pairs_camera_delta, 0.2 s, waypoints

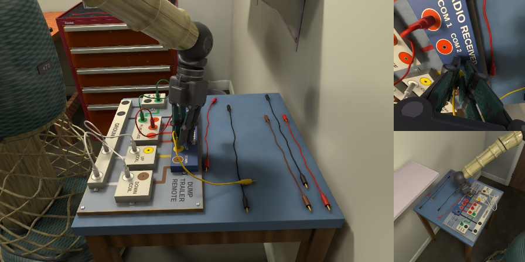R -35 11 733, -12 92 36, 82 30 -49, 10. Camera 493, -3 -82 -58

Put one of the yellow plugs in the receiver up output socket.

position x=+1 y=+11 z=+8 rotation rx=+1.2 ry=+0.4 rz=-0.6 grip=-5
